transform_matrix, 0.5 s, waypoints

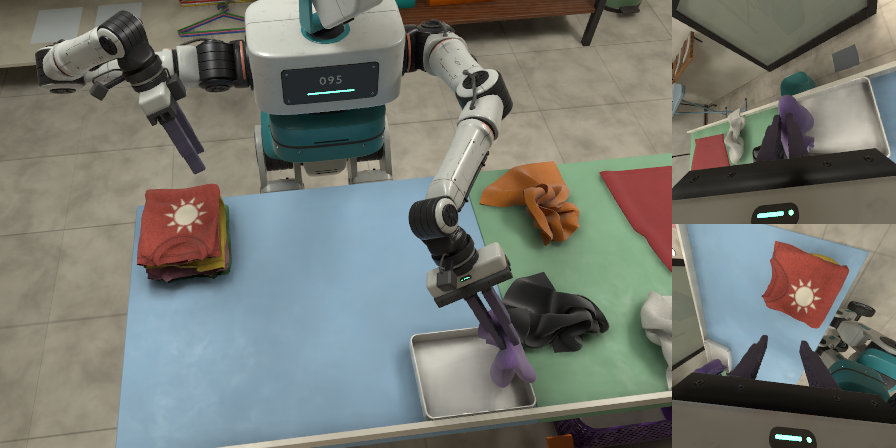R 320 -280 241, 25 30 -92, -95 -9 -29, 60. L 728 225 153, 49 46 -74, 1 -85 -53, 11. Base. Camera 1165 -114 1115, -60 7 -80, 13 99 -1
right matrix: 0.169 -0.953 0.252 0.320 -0.949 -0.088 0.304 -0.280 -0.267 -0.290 -0.919 0.241; gripper: 0.060
left matrix: 0.871 0.010 0.491 0.728 -0.251 -0.850 0.463 0.225 0.422 -0.527 -0.737 0.153; gripper: 0.011
base: 0.000 0.000 0.000

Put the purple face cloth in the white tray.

left matrix: 0.873 0.018 0.487 0.728 -0.244 -0.850 0.468 0.228 0.422 -0.527 -0.737 0.134; gripper: 0.006
